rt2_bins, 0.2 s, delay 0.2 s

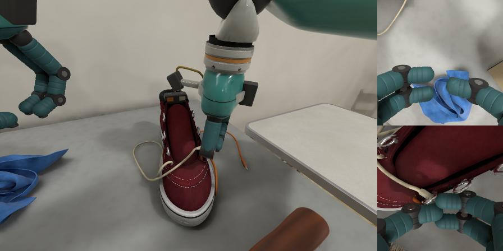R 423 -108 869, 8 5 -100, 87 -49 5, 0, tips 0 -6 128, 12 4 129, -12 2 129. L 410 136 964, 8 1 -100, -86 50 -7, 12, tips 0 15 129, 12 -14 130, -12 -14 130. Base. Head -12 30. Camera 196 -19 1060, 85 -18 -50, -21 -98 0

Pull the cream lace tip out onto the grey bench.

0 128 128 128 128 128 128 255 128 128 128 128 128 129 128 128 129 128 128 128 128 128 128 230 128 128 128 128 128 128 128 128 128 128 128 128 128 128
